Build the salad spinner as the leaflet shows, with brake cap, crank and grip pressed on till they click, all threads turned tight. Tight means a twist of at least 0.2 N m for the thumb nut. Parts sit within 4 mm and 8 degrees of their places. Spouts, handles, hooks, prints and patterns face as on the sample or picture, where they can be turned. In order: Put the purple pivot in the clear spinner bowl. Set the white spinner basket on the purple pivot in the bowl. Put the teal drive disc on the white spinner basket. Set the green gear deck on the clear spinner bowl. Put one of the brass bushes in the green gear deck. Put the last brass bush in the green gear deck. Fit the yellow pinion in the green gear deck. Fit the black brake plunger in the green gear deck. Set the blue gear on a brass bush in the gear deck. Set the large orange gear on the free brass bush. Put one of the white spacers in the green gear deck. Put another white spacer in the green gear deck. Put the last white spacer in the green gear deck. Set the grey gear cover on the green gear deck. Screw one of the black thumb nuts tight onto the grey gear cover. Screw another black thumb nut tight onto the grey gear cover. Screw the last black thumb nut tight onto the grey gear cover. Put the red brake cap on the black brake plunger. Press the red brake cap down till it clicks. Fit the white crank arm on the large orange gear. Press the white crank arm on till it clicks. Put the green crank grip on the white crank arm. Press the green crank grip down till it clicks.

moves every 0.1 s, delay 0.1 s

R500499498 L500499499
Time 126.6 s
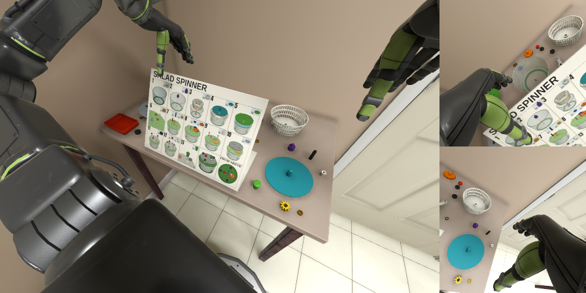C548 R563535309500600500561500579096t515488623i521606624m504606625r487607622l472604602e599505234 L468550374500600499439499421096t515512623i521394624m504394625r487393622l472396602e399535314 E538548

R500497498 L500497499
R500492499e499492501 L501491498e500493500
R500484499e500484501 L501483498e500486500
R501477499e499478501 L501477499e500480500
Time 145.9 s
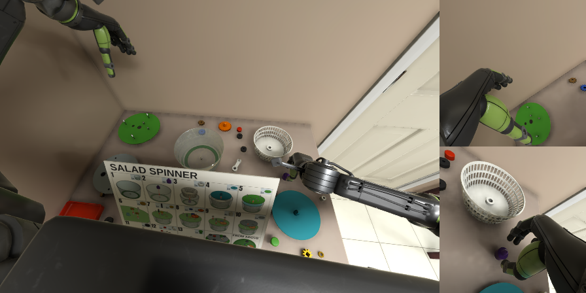C556 R567641313500600500538500592037t515521624i524572625m506573625r490540566l479539560e624580252 L431562362500600500485500401096t515512623i521394624m504394625r487393622l472396602e382550289 E509556

R500517499500500500500
R500511499
R501506499
R501502499
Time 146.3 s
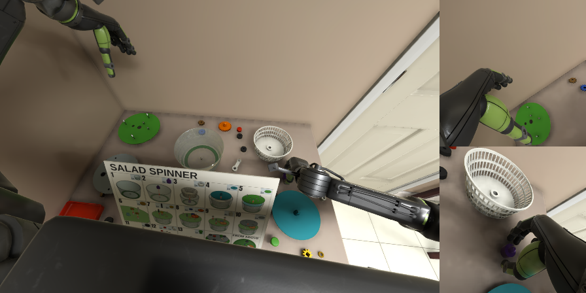C556 R567648313500600500538500593037t515521624i524572625m506573625r490540566l479539560e623583252 L431562362500600500485500401096t515512623i521394624m504394625r487393622l472396602e382550289 E509556

hold
hold
Rt500504500i500495500m500495500
hold
Rt500504500i500495500m500495500
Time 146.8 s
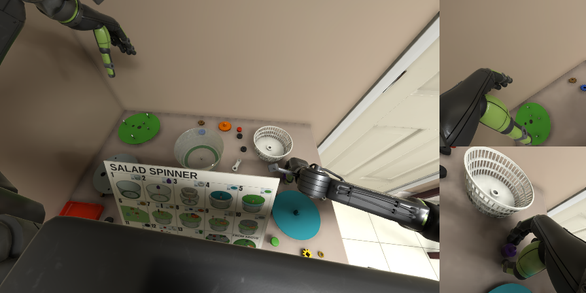C556 R568648313500600500538500593032t515523624i524570625m506570625r490540566l479539560e623583252 L431562362500600500485500401096t515512623i521394624m504394625r487393622l472396602e382550289 E509556

Rt500503500i500495500m500495500
Rt500503500i500495500m500495500
Rt500503500i500495500m500495500
Rt500504500i500494500m500495500
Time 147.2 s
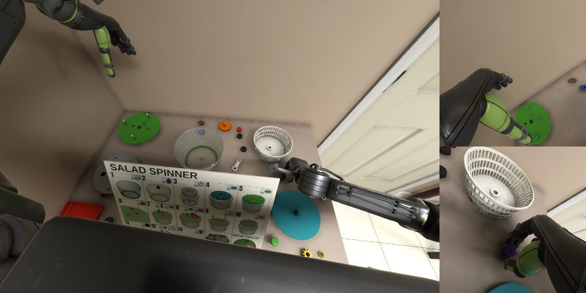C556 R568648313500600500538500593023t515526624i524564626m506564625r490540566l479539560e623583252 L431562362500600500485500401096t515512623i521394624m504394625r487393622l472396602e382550289 E509556

Rt500499500i500499500m500495500
Rt500501500i499498500m500499500
Rt501509498i499496498m500497498r500500499l500500499
Rt501515497i499494498m500496498r500500497l500500497
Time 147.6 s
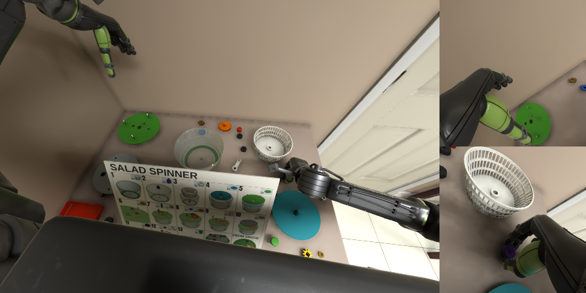C556 R568648313500600500538500593021t515525625i524562626m506561626r490540566l479539560e623583252 L431562362500600500485500401096t515512623i521394624m504394625r487393622l472396602e382550289 E509556

Ri499494498m500495498l501500497
Rt501513497i499493498m499494498r500500497
Rr500500497l501501498
Rl500500498
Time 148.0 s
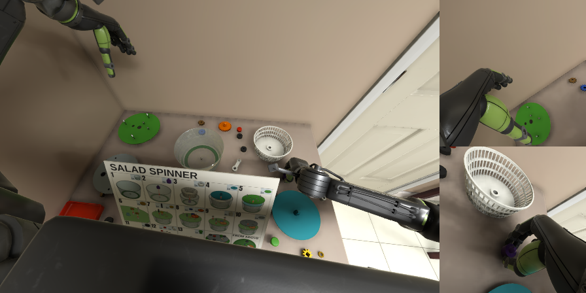C556 R568648313500600500538500593018t515528624i524561626m506561625r490540562l479539556e623583252 L431562362500600500485500401096t515512623i521394624m504394625r487393622l472396602e382550289 E509556

Rr500500497l500500498
R500497499l500500498
R500494499r500501497l500501498
R500488500
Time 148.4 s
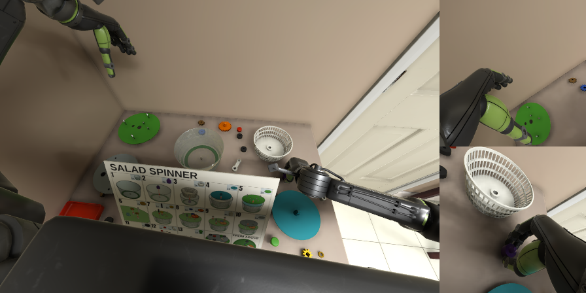C556 R567647313500600500538500593018t515528624i524561625m506560625r490540559l479540554e623583252 L431562362500600500485500401096t515512623i521394624m504394625r487393622l472396602e382550289 E509556

R501480499
R500471500r499501499l500501498e505486504
R499463501500499500500
R495461506500496500500
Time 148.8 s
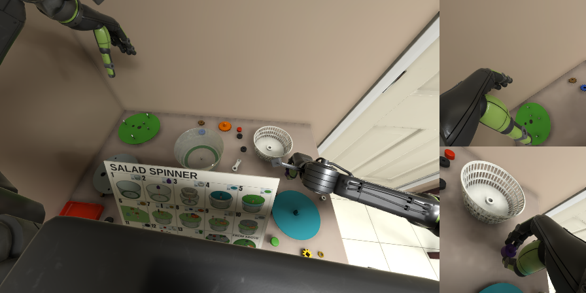C556 R567638313500600500538500593018t515528624i524561625m506560625r490541557l478541552e624580253 L431562362500600500485500401096t515512623i521394624m504394625r487393622l472396602e381550289 E509556

R488463513500493500500r500501499
R479468522500489500500
R471475528500486500500r500501499
R466482531500484500500
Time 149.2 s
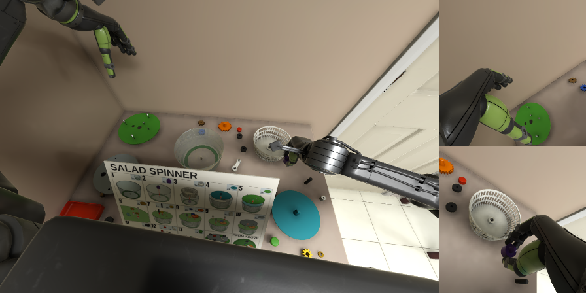C556 R561623321500600500526500597018t515528624i524561625m506560625r490542556l478542551e623576259 L431562362500600500485500401096t515512623i521394624m504394625r487393622l472396602e381550289 E509556

R463485530500483500500e479497535
R460486527500483500500e477496535
R458487524501484500500e475497533
R456489520501484501500
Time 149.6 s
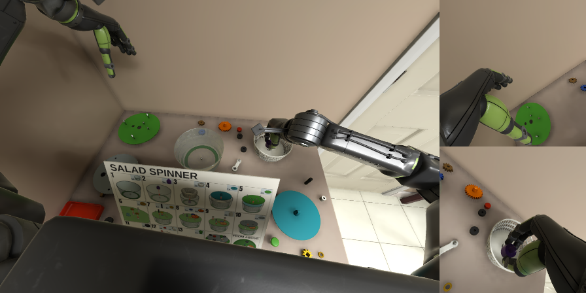C556 R544617334501600499501501600018t515528624i524561625m506560625r490543556l478542551e614574274 L431562362500600500485500401096t515512623i521394624m504394625r487393622l472396602e382550289 E509556

R455490517500483500500t501514496i498492498
R453491512500483500500t501513497i498493498
R451492508501484501500t501512497
R451495503501484501500e469498522
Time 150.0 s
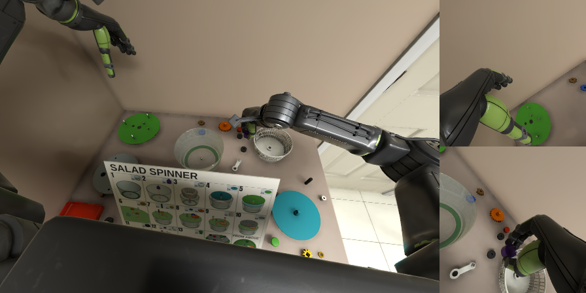C556 R524614341501600499476501597018t515528624i524561626m506560625r490543556l478542551e602574287 L431562362500600500485500401096t515512623i521394624m504394625r487393622l472396602e382550289 E509556

R451498499501484501500e468498520
R451500494501483500500t501513496i499492497e468500517
R452503490500483500500t501512497i499492498e468502514
R454506487500484501500i499493498
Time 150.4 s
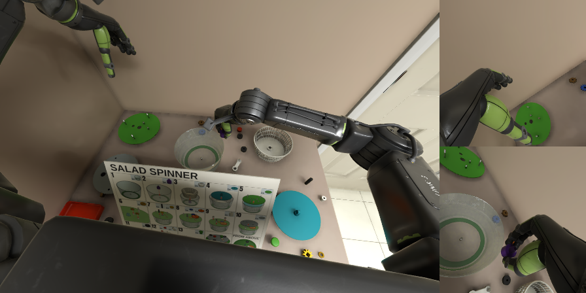C556 R502613340501600500453501588018t514528624i524561626m506560625r490543556l478542551e588573295 L431562362500600500485500401096t515512623i521394624m504394625r487393622l472396602e382550289 E509556

R456510485500484501500t502513497i498492498
R463519485500486501500t502512497i498493498
R474529488501490501500
R486537492501494501500t502513496i499492497
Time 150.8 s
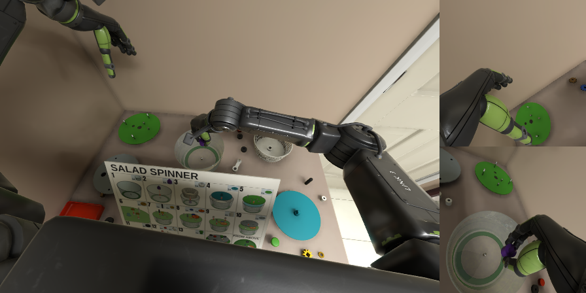C556 R484621335500600499435501576018t515528624i524561626m506560625r490543556l478542551e576577299 L431562362500600500485500401096t515512623i521394624m504394625r487393622l472396602e382550289 E509556

R495542496
R500538498t501512497e496516494
R501527499e497510496
R501514499t502513497e497507497
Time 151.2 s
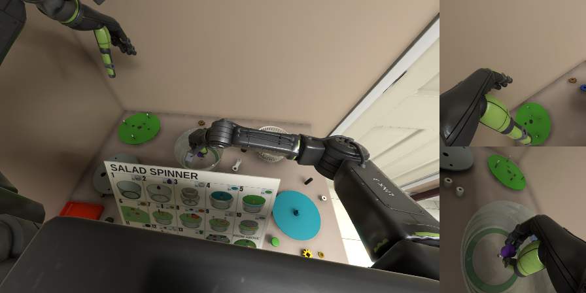C556 R482637334500600500432500573018t514528624i524561626m506560625r490543556l478542551e572585296 L431562362500600500485500401096t515512623i521394624m504394625r487393622l472396602e382550289 E509556

R501505499500500500500
R501500499t502513497i498493498
hold
hold
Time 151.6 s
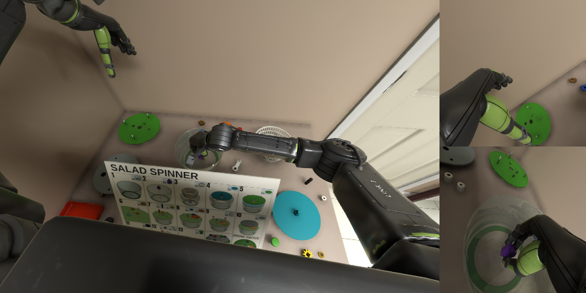C556 R482640334500600500432500573018t514528624i524561626m506560625r490543556l478542551e572587295 L431562362500600500485500401096t515512623i521394624m504394625r487393622l472396602e382550289 E509556

hold
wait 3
R502502500
R502505501
R502507501
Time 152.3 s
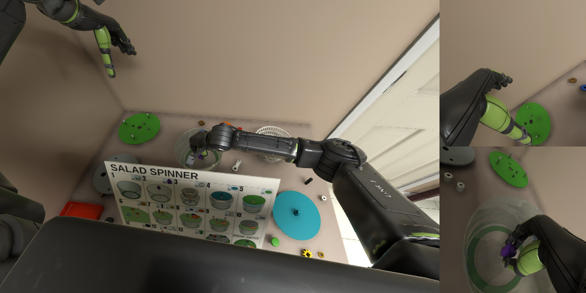C556 R482640334500600500432500573018t514528624i524561626m506560625r490543556l478542551e572587295 L431562362500600500485500401096t515512623i521394624m504394625r487393622l472396602e382550289 E509556

R501507501
R501506500
R501505499
R501506499
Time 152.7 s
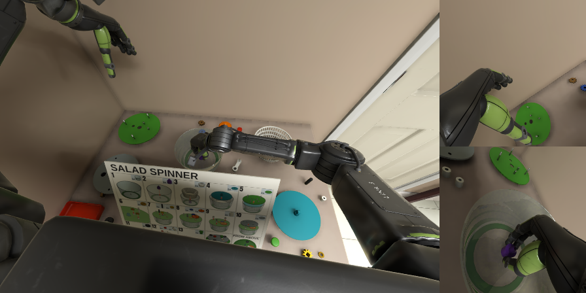C556 R482644335500600500432500573018t514528624i524561626m506560625r490543556l478542551e572588294 L431562362500600500485500401096t515512623i521394624m504394625r487393622l472396602e382550289 E509556

R501506499
R501505499
R500504498
R500502498
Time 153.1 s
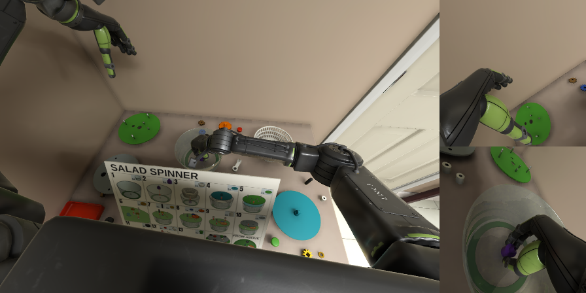C556 R482647335500600500432500573018t515528624i524561626m506560625r490543556l478542551e572590294 L431562362500600500485500401096t515512623i521394624m504394625r487393622l472396602e382550289 E509556

R501500499
hold
R501499499
Rt502514496i499491497
R501499502t502518495i498490497m500493497
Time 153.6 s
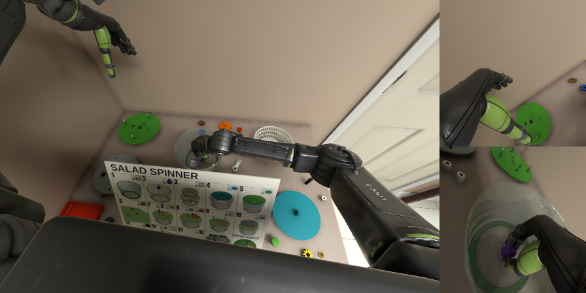C556 R482647335500600500432500573018t514528624i524561626m506560625r490543556l478542551e571590293 L431562362500600500485500401096t515512623i521394624m504394625r487393622l472396602e382550289 E509556

R502499505i498489496
R504499510
R505499515t503521493i498488496m500492496
R505499517t503524492i498488496m500491496
